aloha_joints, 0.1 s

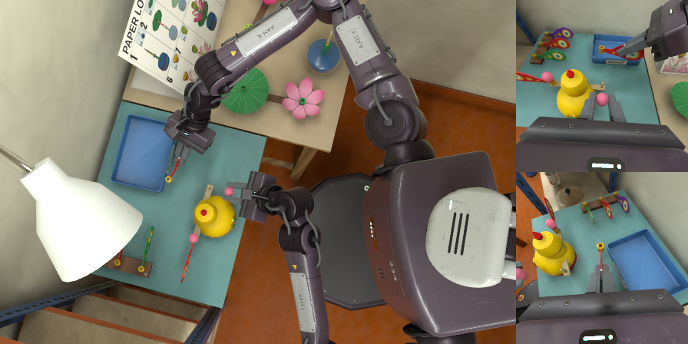R joints 61 81 -77 105 -39 11 -115, 526 -295 111, 44 50 -75, 75 -66 0, 2. L joints 42 5 -84 105 3 -82 -116, 415 -191 122, 67 -31 -67, -42 -91 0, 23. Torso joints 725. Base. Camera 365 -63 1320, -2 -14 -99, -99 17 0
[0.737, 0.089, -1.468, 1.841, 0.044, -1.428, -2.024, 0.21, 1.072, 1.407, -1.339, 1.826, -0.683, 0.183, -2.009, 0.02, 0.725, 0.000, 0.000, 0.000]

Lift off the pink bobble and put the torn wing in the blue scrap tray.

[0.736, 0.089, -1.466, 1.843, 0.043, -1.430, -2.025, 0.17, 1.149, 1.351, -1.423, 1.769, -0.623, 0.082, -1.878, 0.00, 0.724, 0.000, 0.000, 0.000]
